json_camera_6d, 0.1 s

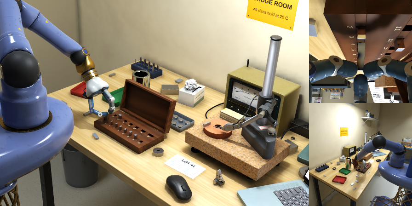R -169 42 1714, 47 88 -5, 88 -45 17, 8, tips 0 -13 133, 10 7 133, -8 5 131. Base. Camera 942, 3 -87 -48
{"arm": {"position": [-0.169, 0.042, 1.714], "rotation": [-0.128, 0.125, 0.984, 0.876, -0.451, 0.172], "gripper": 0.008, "thumb": [0.000, -0.013, 0.133], "index": [0.010, 0.007, 0.133], "middle": [-0.008, 0.005, 0.131]}, "base": [0.000, 0.000, 0.000]}

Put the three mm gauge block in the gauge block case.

{"arm": {"position": [-0.169, 0.045, 1.716], "rotation": [-0.177, 0.100, 0.979, 0.881, -0.428, 0.203], "gripper": 0.004, "thumb": [0.000, -0.011, 0.132], "index": [0.009, 0.004, 0.131], "middle": [-0.009, 0.005, 0.131]}, "base": [0.000, 0.000, 0.000]}
